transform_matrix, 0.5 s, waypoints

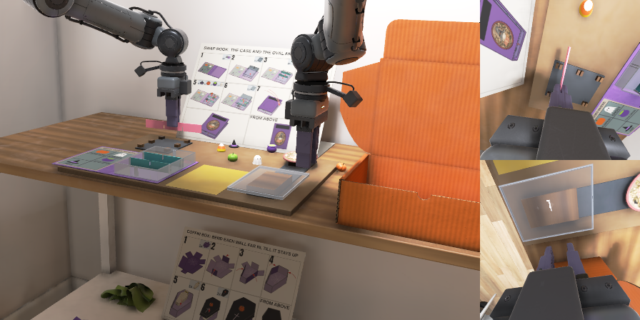R 184 -261 87, 0 0 -100, 100 0 0, 28. L 398 179 72, 0 0 -100, -99 -13 0, 1. Base. Camera -810 -559 376, 88 39 -28, 42 -91 3
right matrix: -0.004 1.000 0.003 0.184 1.000 0.004 -0.001 -0.261 -0.001 0.003 -1.000 0.087; gripper: 0.028
left matrix: 0.131 -0.991 0.003 0.398 -0.991 -0.131 0.000 0.179 0.001 -0.003 -1.000 0.072; gripper: 0.001
base: 0.000 0.000 0.000

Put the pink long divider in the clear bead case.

right matrix: -0.004 1.000 0.003 0.183 1.000 0.004 -0.002 -0.261 -0.002 0.003 -1.000 0.087
left matrix: 0.715 -0.699 0.004 0.295 -0.699 -0.715 0.001 0.137 0.003 -0.003 -1.000 0.079; gripper: 0.000
